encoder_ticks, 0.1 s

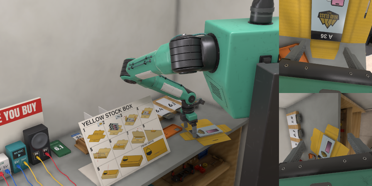R joints -17 6 -4 126 4 -66 -116, 468 -226 162, 67 9 -74, -61 -51 -61, 110. L joints 65 20 -112 84 67 -51 -9, 516 38 36, 2 -14 -99, -99 -10 0, 97. Torso joints 895. Base. Camera -931 629 926, 90 -19 -40, -21 -98 -1
1853,2112,1998,3482,2099,1296,731,110,2791,2273,773,3009,2813,1464,1949,97,895,0,0,2048

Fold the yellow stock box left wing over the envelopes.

1854,2112,1999,3485,2100,1292,731,110,2829,2237,734,3004,2844,1404,1869,88,893,0,0,2048
